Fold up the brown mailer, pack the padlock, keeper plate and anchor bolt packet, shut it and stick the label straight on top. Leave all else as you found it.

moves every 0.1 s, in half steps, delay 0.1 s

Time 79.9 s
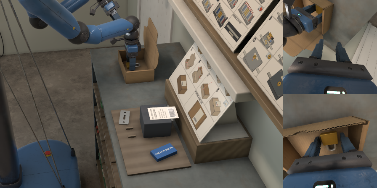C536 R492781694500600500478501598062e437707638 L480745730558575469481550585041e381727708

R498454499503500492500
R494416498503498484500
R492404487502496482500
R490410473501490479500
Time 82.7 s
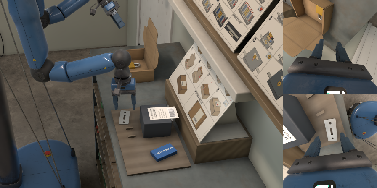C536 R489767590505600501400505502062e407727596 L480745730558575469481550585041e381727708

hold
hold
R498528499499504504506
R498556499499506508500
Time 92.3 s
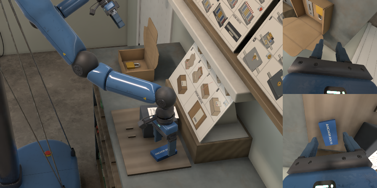C536 R527773538503600501447501585079e452703571 L480745730558575469481550585041e381727708

R500530500
R498526499
R498514499500500500500
hold
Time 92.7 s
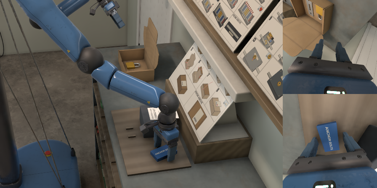C536 R527779538500600500447500585079e457698570 L480745730558575469481550585041e381727708

hold
R500500500500500500460
R500500500500500500460
R500498500500500500460
hold
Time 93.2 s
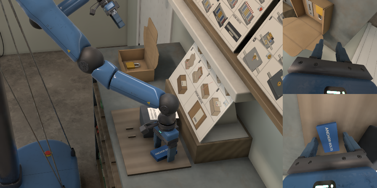C536 R527780538500600500447500585079e457698570 L480745730558575469481550585041e381727708

hold
R500500500500500500467
hold
hold
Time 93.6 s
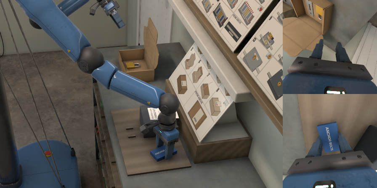C536 R527779538500600500447500585050e457698569 L480745730558575469481550585041e381727708

R500496500501500498500
R500474500501500490500
R500448500504500482500
R494432504505500479500
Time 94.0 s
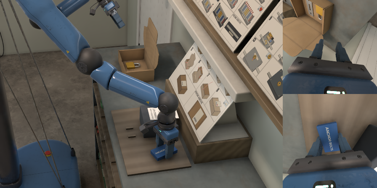C536 R527776538505600501447502585050e451704571 L480745730558575469481550585041e381727708

R487418512506502477500
R480416527506504477500
R476424551507506481500
R474444574507506487500
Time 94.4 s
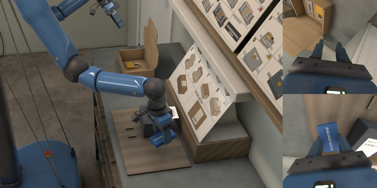C536 R525760541521598504450507586050e442712574 L480745730558575469481550585041e381727708

R478472592505506493500
R480492603503506499500
R479500607502506501500
R479500607502506501500
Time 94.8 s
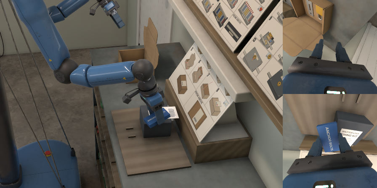C536 R520753560527596506454508589050e432719584 L480745730558575469481550585041e381727708

R478500605504506501500
R478500605504504501500
R478500605502504501500
R478498605502506501500
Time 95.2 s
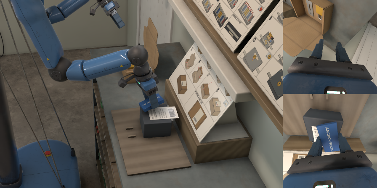C536 R515753584527596506458506591050e425723592 L480745730558575469481550585041e381727708

R478498605503506499500
R480500603503506499500
R480500603504506501500
R478498605504506501500
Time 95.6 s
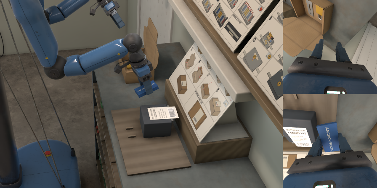C536 R510753610527596505463505593050e419724600 L480745730558575469481550585041e381727708

R478498605502504501500
R479500603502504501500
R480500603502506501500
R480498603504506501500
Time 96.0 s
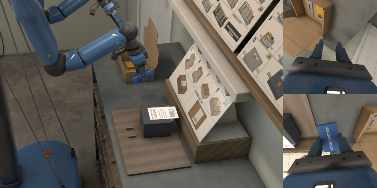C536 R505753633527596505467504594050e419724606 L480745730558575469481550585041e381727708

R478498605504506499500
R480504603503506503500
R485514601501506509500
R492524601499508515500
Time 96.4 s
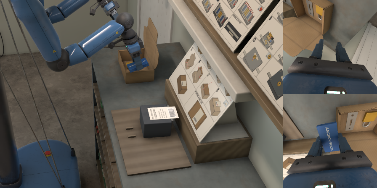C536 R501754654526596505472502596050e421723612 L480745730558575469481550585041e381727708

R494536600497510520500
R497534582499508521500
R498516542
R499502508501500503500
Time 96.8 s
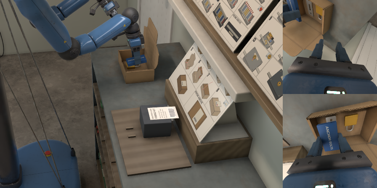C536 R499761676512599502478500598050e431716625 L480745730558575469481550585041e381727708

hold
hold
hold
R504538501497500509500 L522478491506526483500
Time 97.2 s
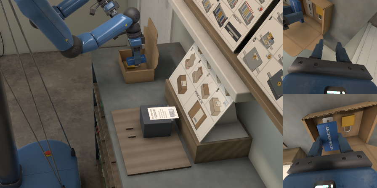C536 R499761676512599503478500598050e431716625 L480745730558575469481550585041e381727708

R508574503495502520500 L545456480514552467500
R508568501496502518500 L553450476516560461500
R504548499499500510500 L549452477512554466500
R501536498 L535462480494526492500
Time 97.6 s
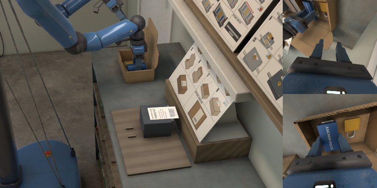C536 R500773676501600500479501598050e436712628 L487738727561566456518542589041e388725712

R498528499500500500515 L518474485477494522500
R498514499 L510482491467474539500
R498498499501500498500 L508488494462466548500
R496462499503500492500 L510490495459464551500
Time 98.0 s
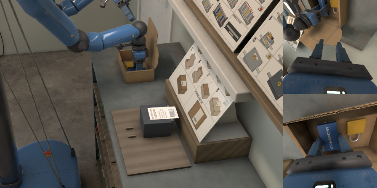C536 R501779676500600500479500598052e437711628 L493731723554565446515556582041e398722717

R496422499503498484500 L511490493459464551500
R494408492504492482500 L509490493461466550500
R492414480506484483490 L507488492461466550500
R493430459509464480500 L507488492461464550500
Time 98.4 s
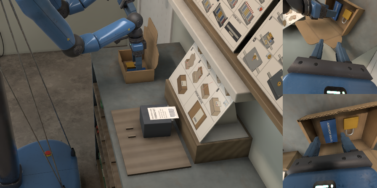C536 R500765675509600502476500597065e432716625 L496729722543566438469575558041e405719721

R494444440510444478482 L507488492460464552500
R494452432510434478500 L509488493459464551500
R496454433510432478477 L509490493461464550500
R499454436510432478500 L509490493461464550500
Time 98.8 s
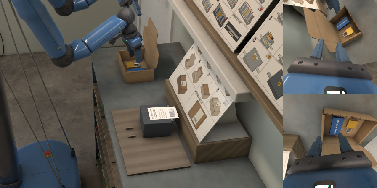C536 R498752664522596516442499581046e422722614 L497727720536561429429567521041e410716724

R504458440511434481500 L508490494459464549500
R526470452515436486500 L508490494459464549500
R550480467521434495500 L508492494460464552500
R571492479523436502500 L510494495461466550500
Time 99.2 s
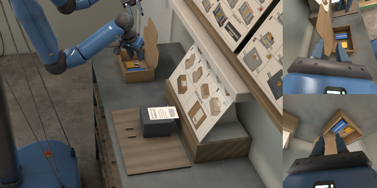C536 R501743651521590538410504543036e420724605 L499725719535551422408535482041e412715726

R583500487523438506500 L515496495464470547496
R577500493521446505500 L529494489478494532500
R564498493518454504500 L546490484491522514500
R556500492516460503500 L553488483497534503500
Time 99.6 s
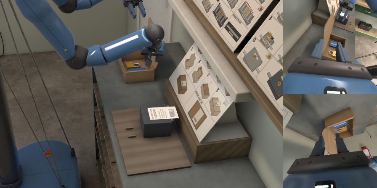C536 R517742648496582558400497497036e443714604 L503724717533543416408496462041e415712727

R536500496510474501500 L534492487499526502500
R513500498 L511496493
R498498499
hold
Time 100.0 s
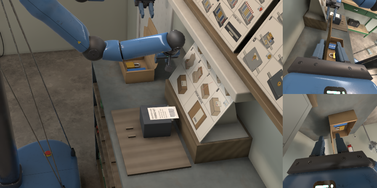C536 R526742647482577562403496477036e456704603 L511722714516542411402493479037e429701731

R496498501500500500500
hold
R502502501
hold
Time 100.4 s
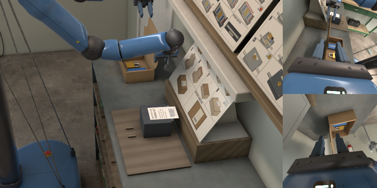C536 R525742647482577562403496477036e456704603 L510722714517542411403494479037e429701731

L500498500
hold
hold
hold
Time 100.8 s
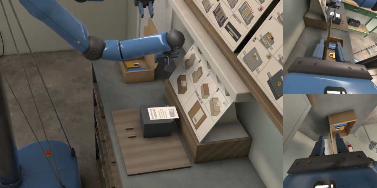C536 R525742647482577562403496477036e456704603 L511722714517542411403494479037e429701731

R496498499 L498498499
hold
hold
R494504523489500496496 L503510480501500498496
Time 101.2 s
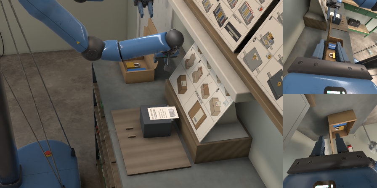C536 R525742647482577562403496477036e456705603 L510722714517542411403494478037e429701731

R490508547479498495492 L506520460500500494492
R487508555475498493500 L507524451501500492500
R488506551475498491464 L505522455502500494464
R491506531485498495500 L504512472501500496500
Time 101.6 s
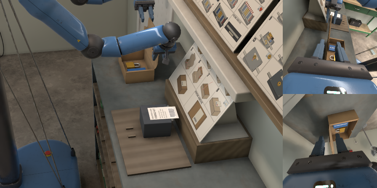C536 R523743655485585551403497477036e454705609 L512725707519542411402498479029e428704727

hold
hold
L499502497501500496500
L495504496506500472500
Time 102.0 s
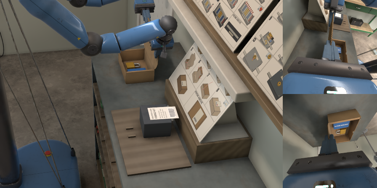C536 R522744659487588545403497476002e453705612 L512727704519542411402500478002e427705725

L489506496512500449500
L485508495514500437500
L485510495514500435500
L487512495513500434500
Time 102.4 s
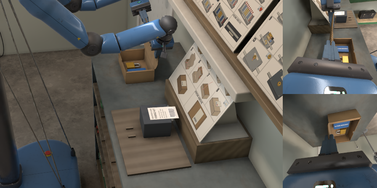C536 R522744659487588545403498476002e453705612 L510727703533540414408533480002e418712722

L491512495513500434500
L493514495514500435500
L493516495514500435500
L493516495514500435500
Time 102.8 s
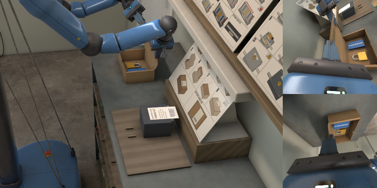C536 R522744659487588545403498476002e453705612 L507729703550528418435575486002e405720718

L495516496514500435500
L497516497514500435500
L499516497514500435500
L501516498514500435500
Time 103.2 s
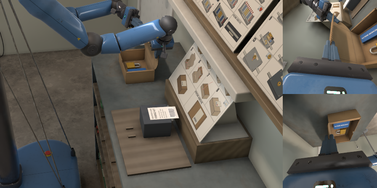C536 R522744659487588545403498476002e453705612 L506733702560506420486599497002e398723715

L501514498512498441500
L500508500508498465500
L500502500503500491512
L501494498498500518500
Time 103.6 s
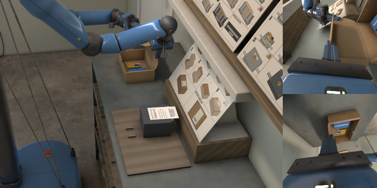C536 R522744659487588545403498476002e453705612 L506735702560491420519598504002e400722716

L500488500492500542527
L497486503489500549500
L494484511488500551527
L489478524487500561500
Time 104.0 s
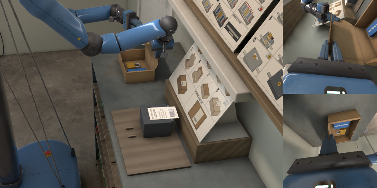C536 R522744659487588545403498476002e453705612 L506733702561503421494600499022e398723715

L485474535485500567505
L485476543486502563500
L486482546492506552500
L491492537509522512500
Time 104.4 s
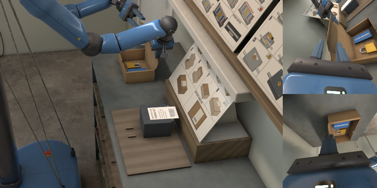C536 R522744659487588545403498476002e453705612 L502728711553524419445583489040e403720720

L498504523523538470500
L502510518528542451500
L504514518529544447500
L503516520531544447500
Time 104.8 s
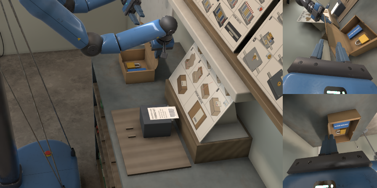C536 R522744659487588545403498476002e453705612 L502728716538529412459590512040e411715726

L505516521531544447500
L506516519529544447500
L504516518529542447500
L503516520531542447500
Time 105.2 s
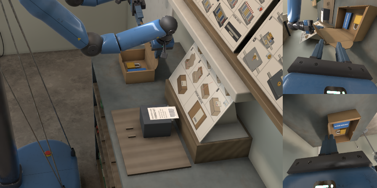C536 R522744659487588545403498476002e453705612 L503732720521538410507592540040e422706732

L505516521531544447500
L506516519531544447500
L504516518531544447500
L503516520529544447500
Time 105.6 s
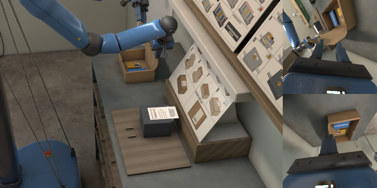C536 R522744659487588545403498476002e453705612 L504736725510552415555568548040e429699735

L505516521529542447500
L506514519529542447500
L504514512531542449495
L506516496534534463500
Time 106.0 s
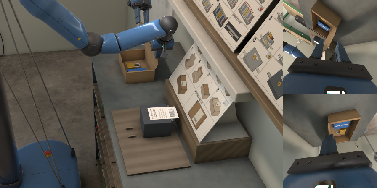C536 R522744659487588545403498476002e453705612 L505740729508567426590528535040e431698734

L509516475537524479488
L512514455536514494500
L510512446535504504460
L506506464522500504500
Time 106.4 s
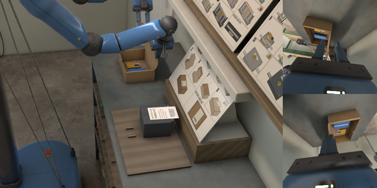C536 R522744659487588545403498476002e453705612 L508744723507585448598504519021e430703723

hold
hold
hold
R499500502
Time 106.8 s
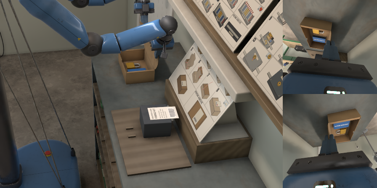C536 R522744659487588545403497476002e454705612 L508744720506588454598503520002e430704722

hold
hold
R492498497500522500500 L492500493500478500500
R487498493501544498500 L485500488501454498500
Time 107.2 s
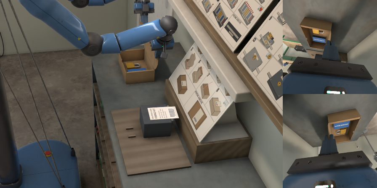C536 R522744659487588545402497478002e452707612 L508744720508588454597503522002e427706721

R483498494499554497500 L482500485501446498500
R480500497501556498500 L482500485501444498500
R480500502501556498500 L484500486501444498500
R482500504501556496500 L485500488501444498500
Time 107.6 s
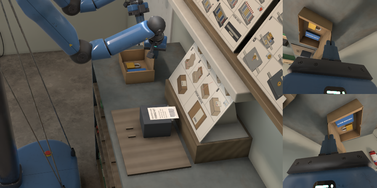C536 R518744658508588546402499519002e438716610 L505744718527589462580501560002e414716716

R480500508501554496500 L486500486501446496500
R480500508501554496500 L486502486499444496500
R480502510502554494500 L486502485500444494500
R481502510505556493500 L488502485500446494500
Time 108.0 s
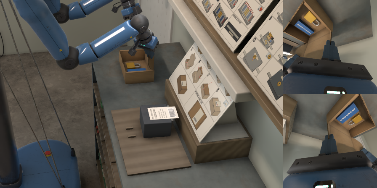C536 R514744659530587539419502558002e425722609 L502744715543587478548498588002e402722709

R481502512505556493500 L489502483498446493500
R483504513506554494500 L491504484496446492500
R485504514507554492500 L491504482497446490500
R485504514507554492500 L493504483498446489500
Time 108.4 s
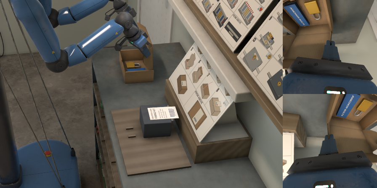C536 R511745661549584525451503587002e416724610 L499745711555584498508497600002e392725704

R486506514510552491500 L493504483496446488500
R485508512512548489500 L493506485495450485500
R479514505512532477500 L485512488499470472500
R473522497511512462500 L475518493505490462500
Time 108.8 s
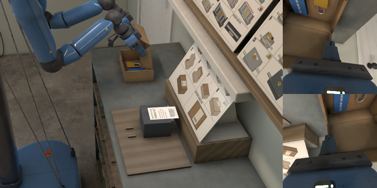C536 R508745664561578510484500599002e413725610 L498746708560579517472501596002e387726701

R469528491511502457500 L468524495509498457500
R470530489511498457500 L468524495512500455500
R476532489508498458500 L475526498511500457500
R482532491508500460500 L481528500510500459500
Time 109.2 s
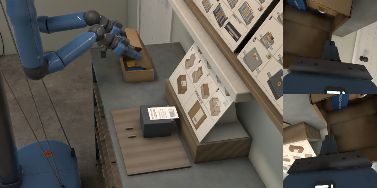C536 R501751663586549514487495599002e395728596 L491752706583550524470506595002e362727704

R487530493508500467500 L487526500510500465500
R489526494506500472500 L489522500507500473500
R491524495504500478500 L491520501506500477500
R493522495505500480500 L492518499505500480518
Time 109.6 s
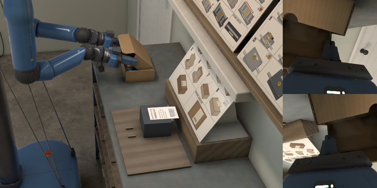C536 R499756662595527517485494599002e392727592 L489756705593528525472506596002e357726705

R495516496504500489500 L494510498502500488500
L498504499
hold
L496500499
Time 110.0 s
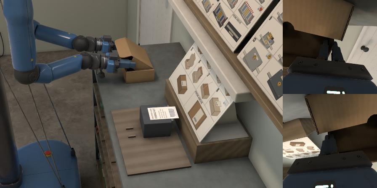C536 R497758662597516518483493598002e392727592 L487759705595517525473507596020e356726705

L470494494504502501500
L439490491506504502500
L435490517506504502500
L450490550504504501496
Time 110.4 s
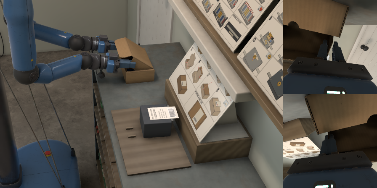C536 R497758662597516518483493598002e392727592 L481758704595518524474505597020e350725707

L478494545498502506500
L501494522494502511500
L514492509493502513500
L514490507493502513500
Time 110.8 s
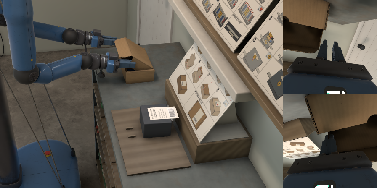C536 R497758662597516518483493598002e392727592 L475756712595524522477505597016e342723703

L513492507493502514500
L513492507493502514500
L513492507493502514500
L511494506493504514500
